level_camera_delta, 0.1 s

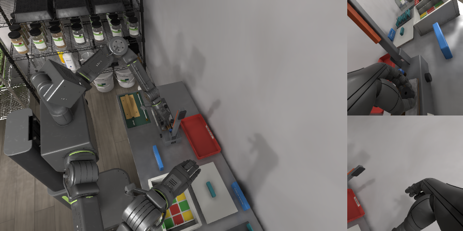R 67 636 242, 33 87 38, 57 -50 65, 81, tips 13 -10 103, 18 89 104, 3 90 105, -11 90 102, -24 88 86. L 4 1044 713, 0 100 0, -77 0 64, 16, tips 12 -25 104, 20 -54 105, 5 -55 105, -8 -35 48, -18 -35 43. Base. Camera 1978, 5 80 59, 100 -7 0

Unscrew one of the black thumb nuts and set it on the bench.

R500499502500500500500 L500499500500485501485t502482494i498509497m500511496r500500500l500500500 B500500500
